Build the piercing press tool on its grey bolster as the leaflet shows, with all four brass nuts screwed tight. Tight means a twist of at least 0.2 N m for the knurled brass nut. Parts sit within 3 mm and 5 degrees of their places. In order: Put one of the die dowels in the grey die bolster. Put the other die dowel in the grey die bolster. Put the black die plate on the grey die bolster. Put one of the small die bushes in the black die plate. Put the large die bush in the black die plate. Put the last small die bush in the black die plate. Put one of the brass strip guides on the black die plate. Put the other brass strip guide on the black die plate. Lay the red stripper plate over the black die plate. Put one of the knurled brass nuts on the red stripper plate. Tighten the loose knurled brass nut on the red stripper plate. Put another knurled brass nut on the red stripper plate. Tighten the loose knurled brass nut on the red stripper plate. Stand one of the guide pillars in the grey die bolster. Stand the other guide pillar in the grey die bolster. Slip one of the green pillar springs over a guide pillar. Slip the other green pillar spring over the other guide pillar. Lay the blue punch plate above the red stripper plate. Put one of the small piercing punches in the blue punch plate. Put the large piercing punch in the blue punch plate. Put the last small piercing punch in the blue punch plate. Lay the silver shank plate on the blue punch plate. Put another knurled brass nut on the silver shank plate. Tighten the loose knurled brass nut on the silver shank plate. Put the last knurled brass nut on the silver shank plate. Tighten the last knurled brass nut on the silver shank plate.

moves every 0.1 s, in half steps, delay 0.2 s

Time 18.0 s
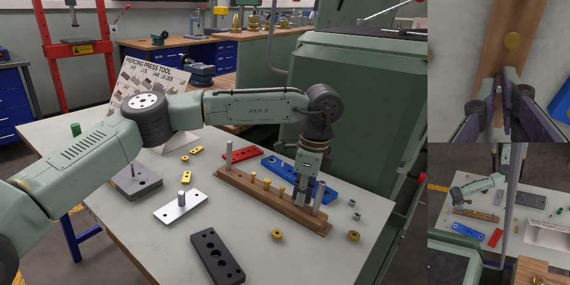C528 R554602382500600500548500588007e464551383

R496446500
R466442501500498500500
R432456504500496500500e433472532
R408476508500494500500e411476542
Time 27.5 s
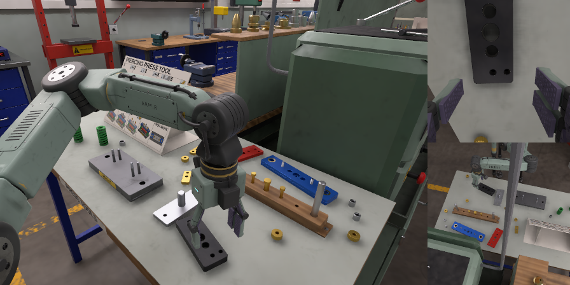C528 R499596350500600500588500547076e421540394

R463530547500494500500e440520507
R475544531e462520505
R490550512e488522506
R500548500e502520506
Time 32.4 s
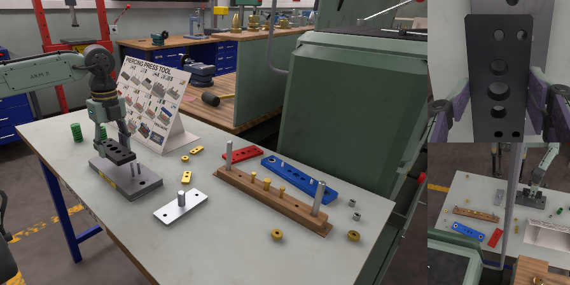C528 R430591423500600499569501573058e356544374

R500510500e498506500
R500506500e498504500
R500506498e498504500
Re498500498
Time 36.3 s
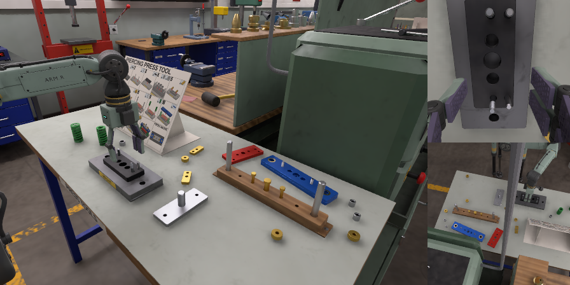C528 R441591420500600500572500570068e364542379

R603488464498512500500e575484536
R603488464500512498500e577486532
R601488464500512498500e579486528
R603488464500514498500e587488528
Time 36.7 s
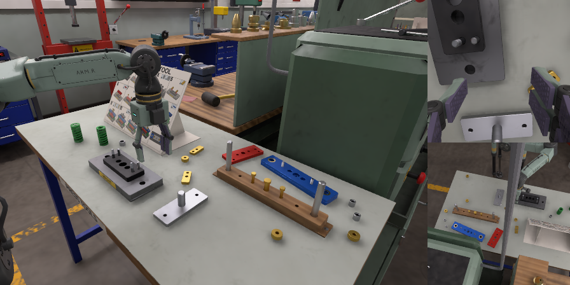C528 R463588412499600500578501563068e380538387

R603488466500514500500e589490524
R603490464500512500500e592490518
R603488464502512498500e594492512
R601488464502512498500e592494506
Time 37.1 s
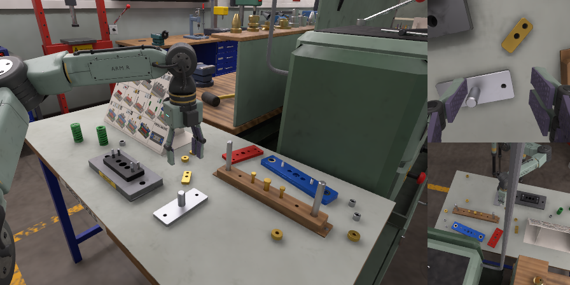C528 R485585404499600499584501555068e400536392

R601488464500512498500e596496502
R601494466500512498500e596498496
R593502468500512498500e588504494
R563520476e558514499
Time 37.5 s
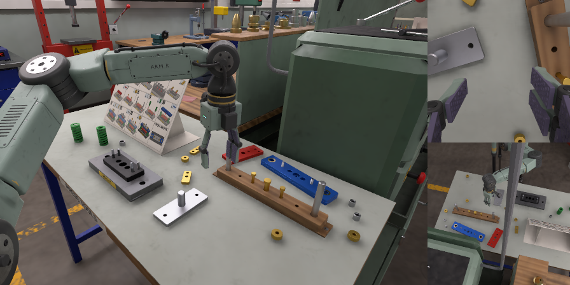C528 R508583396499600500588501547068e422535392

R532538489e528518503
R510530498502502498500
hold
R500500500500500500500
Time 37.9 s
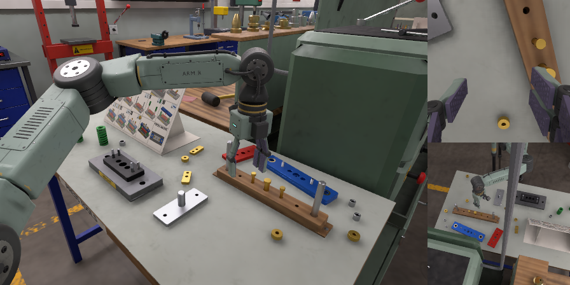C528 R520588392500600500590500543068e430537392

hold
hold
hold
hold
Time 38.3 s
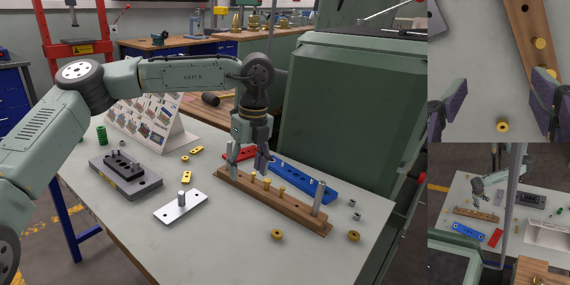C528 R520588392500600500590500543068e431537392

B502498500
B509491500
B518482500
B526473500
B532468500
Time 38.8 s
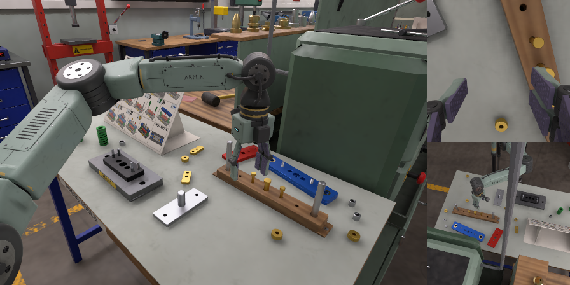C528 R523588392500600500590500543068e436537392

B534466501
B531469501
B525474500
B517483500
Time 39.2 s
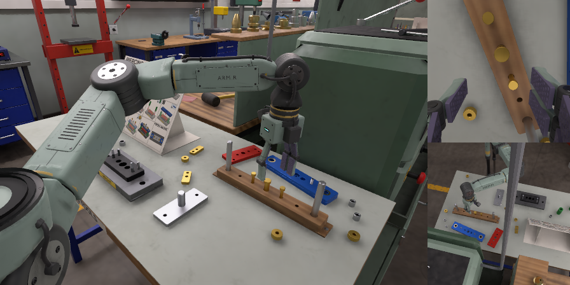C528 R543588393500600500590500543068e455537393

B507493500
hold
hold
hold
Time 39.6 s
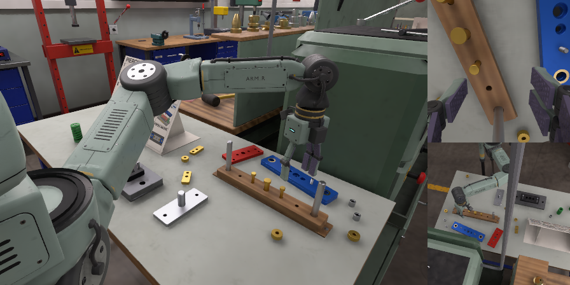C528 R552589393499600500590501543068e462537393

hold
hold
hold
R524502507500502500464
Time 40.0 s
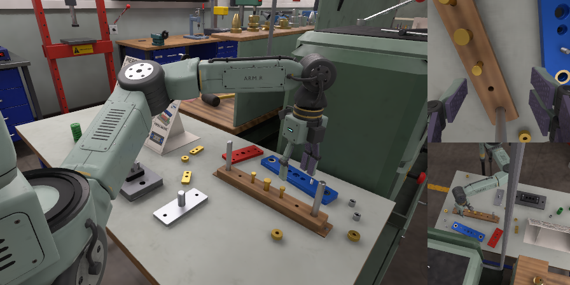C528 R551588393500600500590500543068e461537393

R550506515500506500500
R572508518500508500500
R584508518500508500500e585514476
R590508506502508500500e593514468
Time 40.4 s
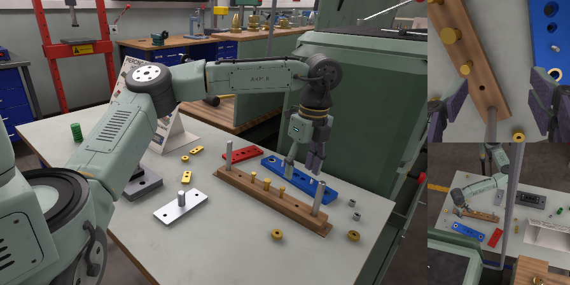C528 R558589395500600500592501540060e471540391

R590510486502510498500e589514464
R583510460502510498500e577514462
R571510440502510498500e565508462
R558516431502508498500e549508469
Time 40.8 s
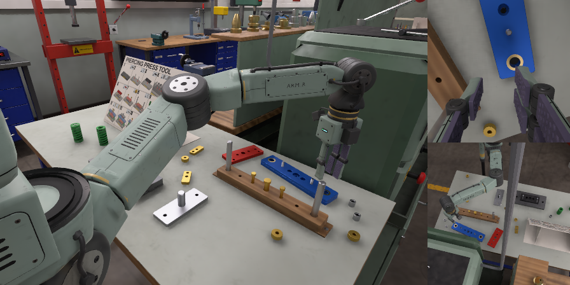C528 R577591394499600499594501534032e491544384

R547524437502508498500e539514477
R529536457e524518489
R516540480e510516498
R504524494
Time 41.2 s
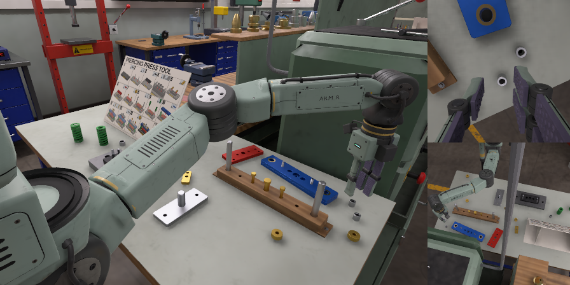C528 R589596380500600500596500528032e500546378

hold
hold
hold
R500520500
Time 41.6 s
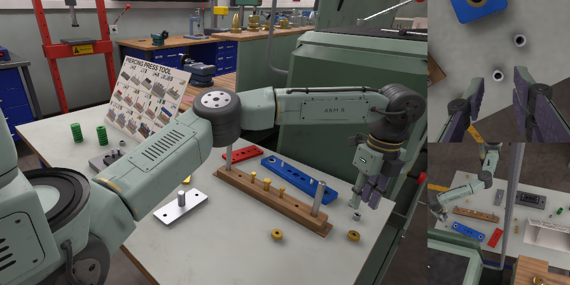C528 R590600379500600501596500528032e500547379

R498538498498500500500
R498544498
R500536500
R500520500
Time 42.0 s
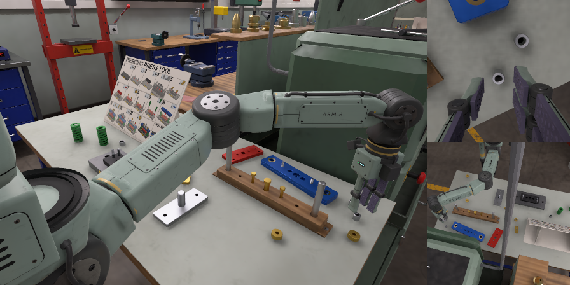C528 R590605379500600500596500528032e500551380

hold
hold
hold
R500500500500500500468
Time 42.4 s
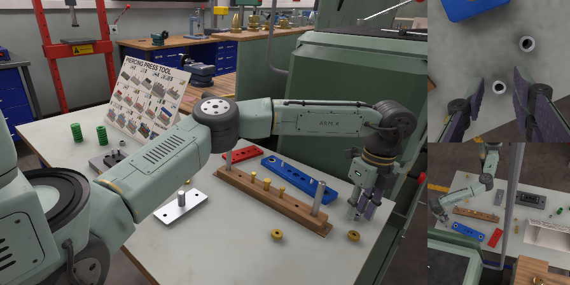C528 R590609379500600500596500528032e500552381

hold
hold
hold
hold
hold
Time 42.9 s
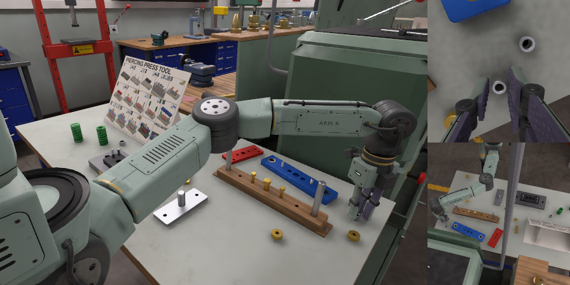C528 R590609379500600500596500528014e500552381

hold
hold
R500484500e500486496
R500454500e502470490
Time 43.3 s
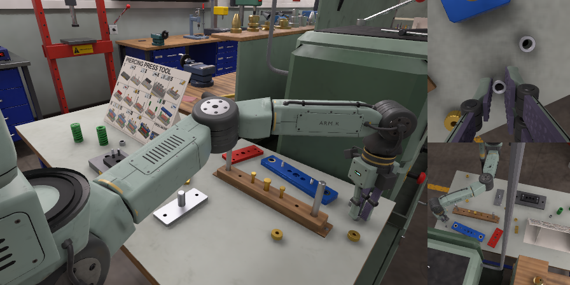C528 R590609379500600500596500528013e500552381

R496424500
R486404504
R460420513
R425456524e427466536
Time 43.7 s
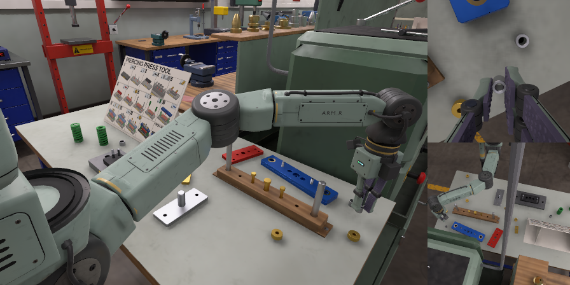C528 R589597379500600500596500528013e499545379

R401484530e401474550
R393494533e393484549
R391498533e393490543
R393500533e395492533
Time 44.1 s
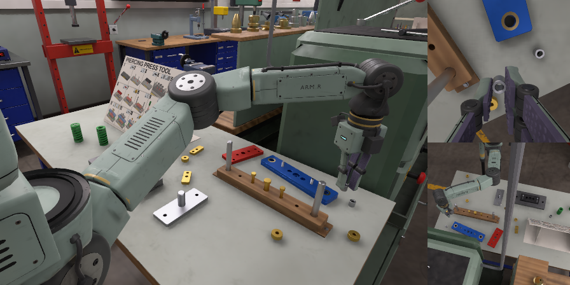C528 R572588384501600500596499528013e479539388

R393500533e395496527
R389500533e392496519
R391498533
R393498533
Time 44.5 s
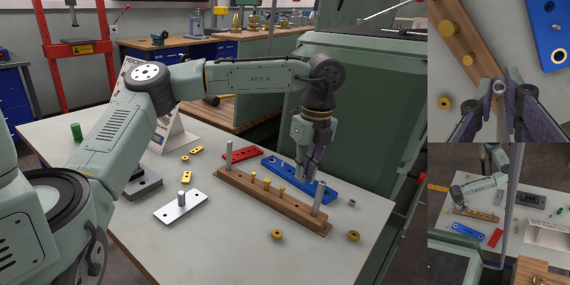C528 R549587391501600500596499528013e456537394

R391500533e398506500
R393500533e398504492
R395500533e402506486
R395500533e404508480
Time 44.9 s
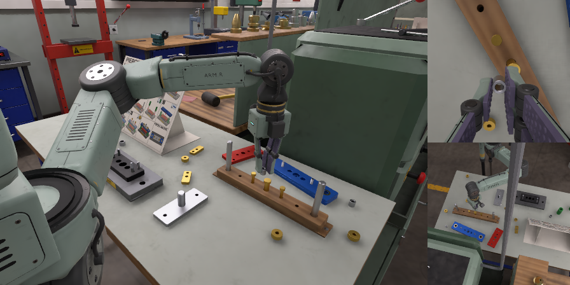C528 R525587398501600500596499528013e433539394

R391500533e403512476
R391498531e407514472
R395498531e413516468
R395500533e419516464
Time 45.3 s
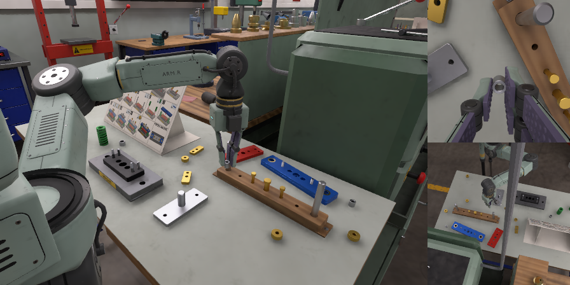C528 R502587405501600500596499528013e411541389

R393500533e421518460
R395498533e427518458
R393498533e433518456
R393498533e437496445
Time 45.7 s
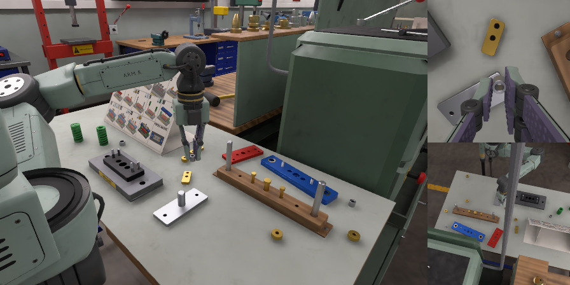C528 R479586412501600500596499528013e394545380

R397498530e445482441
R397498530e451494447
R395498533e455508453
R391498535e461514459
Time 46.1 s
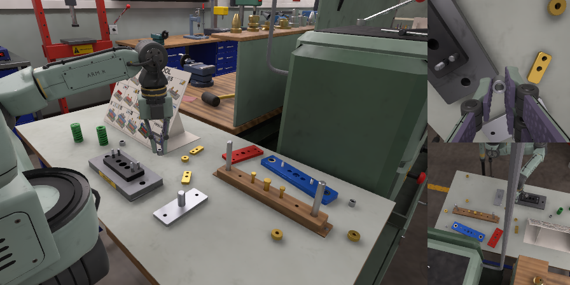C528 R455586419500600500596500528013e381545368

R401510530e469500459
R413532526e473494459
R438546517e479506472
R470554509e484522486
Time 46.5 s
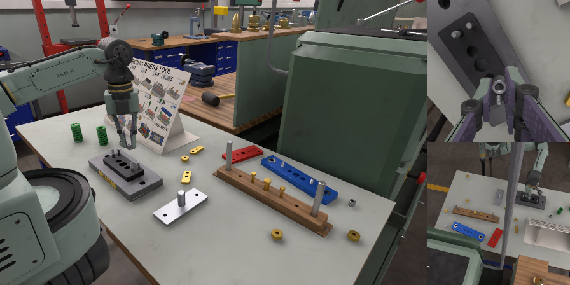C528 R433587426500600499596500528013e373546359

R492544504e492520498
R500522500
hold
hold
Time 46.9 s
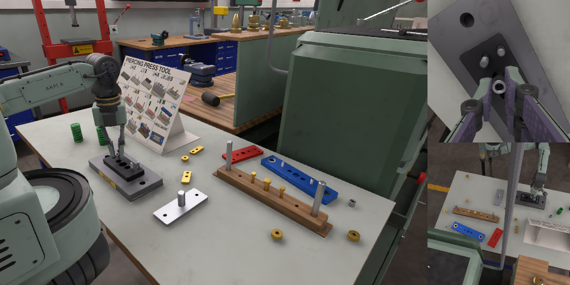C528 R426597428500600499596500528013e371549357

hold
R500502500
R500506500500500502500
R500508500
R500508500
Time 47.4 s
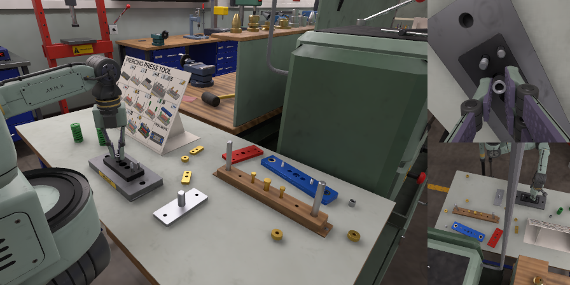C528 R426598427500600500596500528013e371550357

hold
R500504500
hold
hold
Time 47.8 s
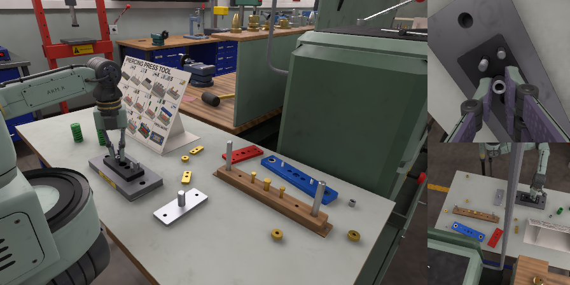C528 R426599427499600500596501528013e371550358

R500504500500462500500
R500504500500422500500e502482494
R500504500500408500500
R500504500502420500500e504478494
R500504502500484500500
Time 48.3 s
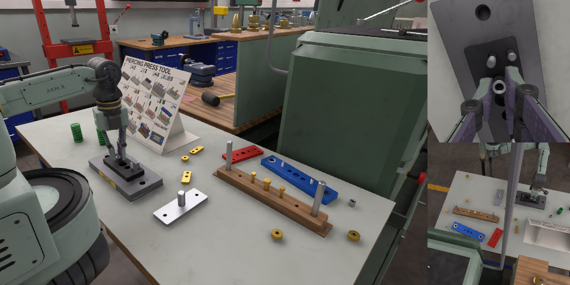C528 R426599427499600500574501567013e372547357

R500504500500552500500e498512504
R500502500500586500500
R500502500500588500500e496522504
R500502500498554500500
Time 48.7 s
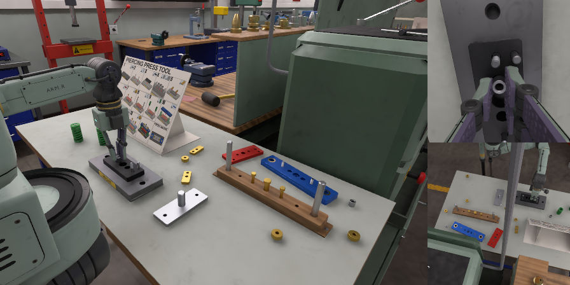C528 R426599428499600500587501550013e371549357

hold
hold
hold
R500508500
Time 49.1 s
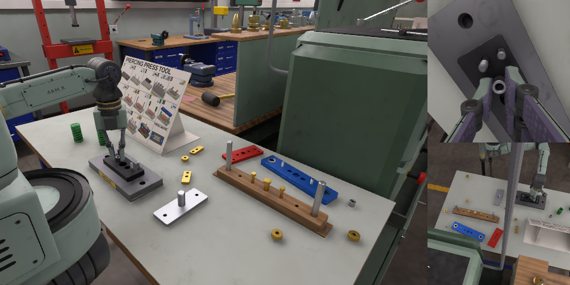C528 R426599428499600500596501528013e371550358

R500514500
R500516500
R502514500
hold
hold
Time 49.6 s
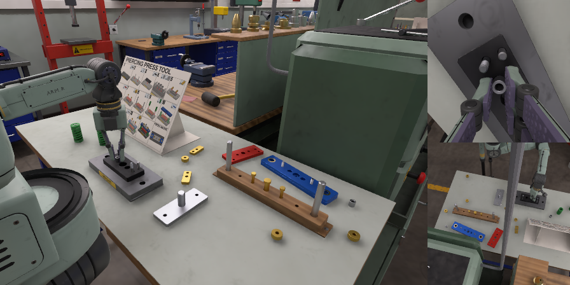C528 R426599428499600500596501528013e371550358

R502498500
R502488500500500498500
R502486500
hold
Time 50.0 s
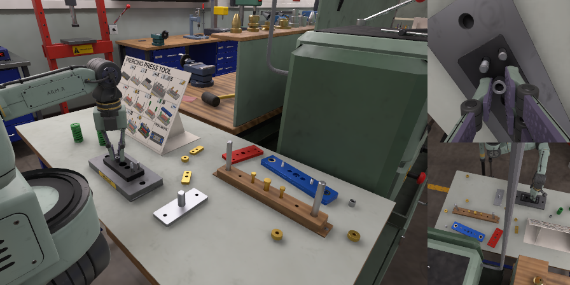C528 R426599428499600500596501528013e371550358

hold
hold
hold
R500502500
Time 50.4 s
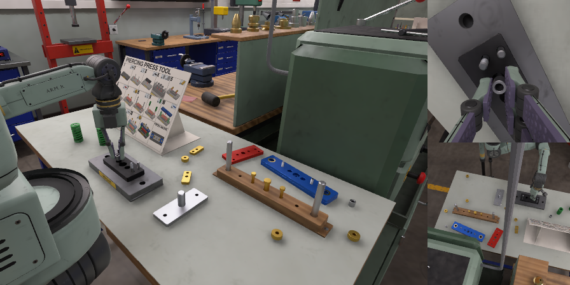C528 R426597428500600500596500528013e371550357

R500506500502500502500
R500508500
R500508500500500502500
hold
hold
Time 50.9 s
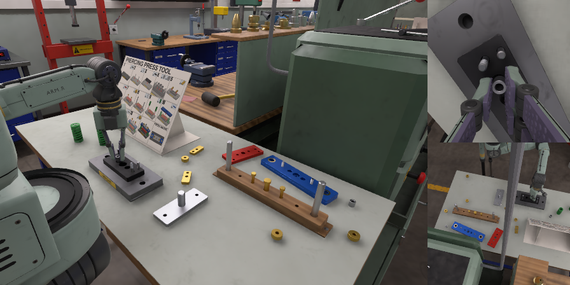C528 R426599428499600501596501528013e371551357

hold
hold
R500502500
hold
hold
R500510502
R500514502e500500500
R500516502
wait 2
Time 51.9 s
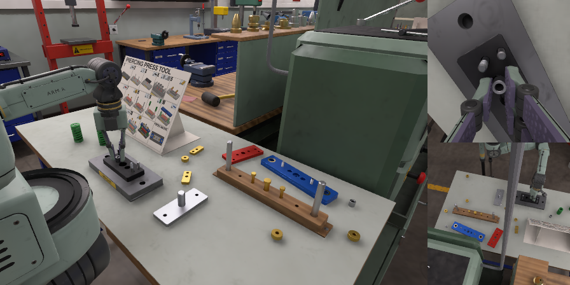C528 R426599428499600501596501528013e371550357

hold
R500502500498500498500
R500490500
R500488500
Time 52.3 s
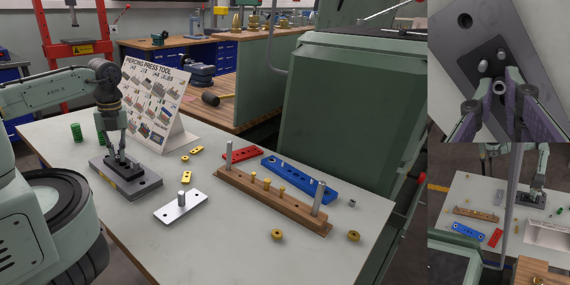C528 R426599428499600501596501528013e371550357

hold
hold
hold
R500504500
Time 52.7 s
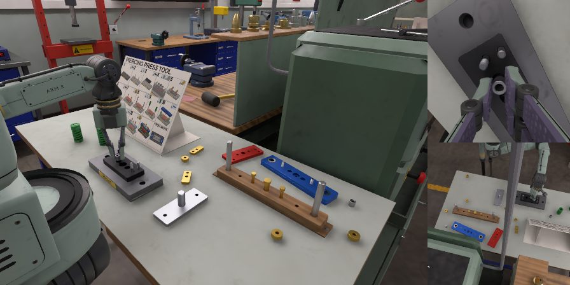C528 R426598428500600500596500528013e371550357

R500508500
R500510500
R500508500
hold
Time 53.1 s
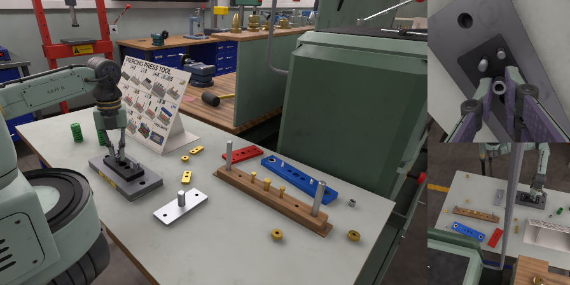C528 R426599428500600500596500528013e371551358

hold
R500510500
R500514500
R500516500
hold
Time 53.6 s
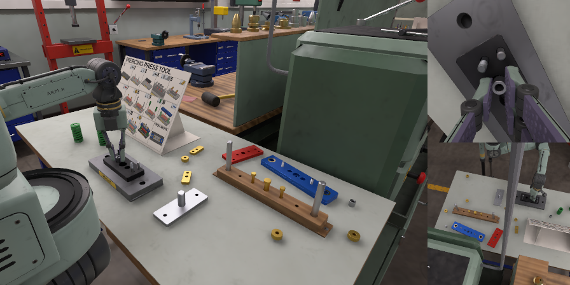C528 R427599428500600501596500528013e371551358

hold
hold
R500500500e502492500
R500488500e502488498
R500486500e502492500
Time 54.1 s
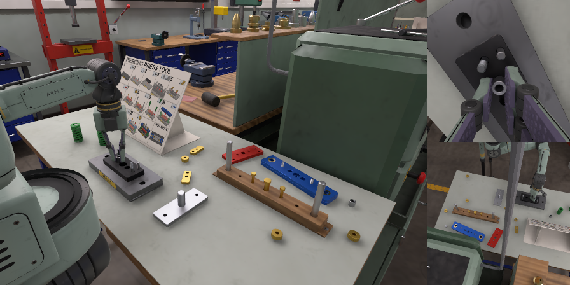C528 R427599428500600500596500528013e371551357

Re500494498
hold
hold
R500502500500500504500
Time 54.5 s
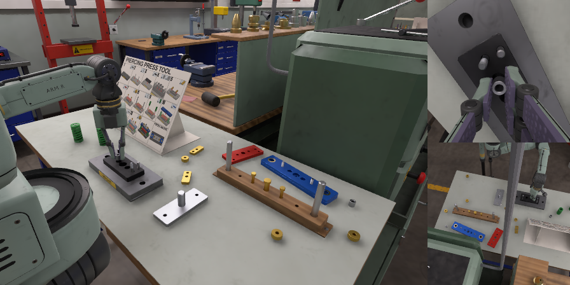C528 R427598428500600500596500528013e371549357

R498504502502500508500
R498504502
R500502500500500502500
hold
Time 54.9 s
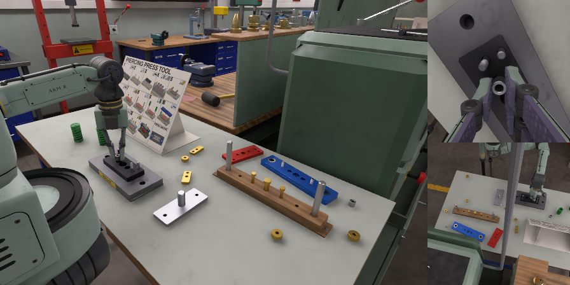C528 R426598428496600501596504528013e372548358

hold
R500502500498500500500
R500506500
R500508500498500500500
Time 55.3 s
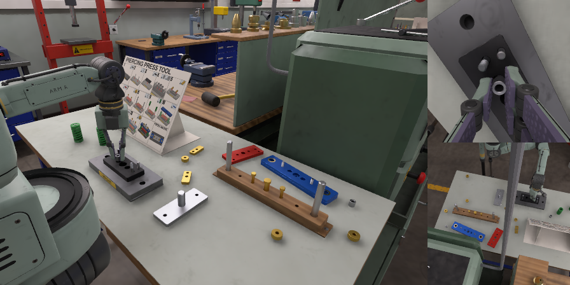C528 R426598428496600500596504528013e372548358

R500508500
hold
hold
R500506500500462500500
R500506500500422500500e506482500
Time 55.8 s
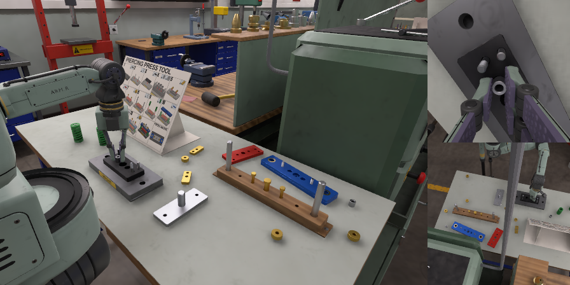C528 R426599428496600499596504528013e372549359

R500506502498408500500
R498506500498420500500
R498506500500484500500e500496498
R498506500500554502500
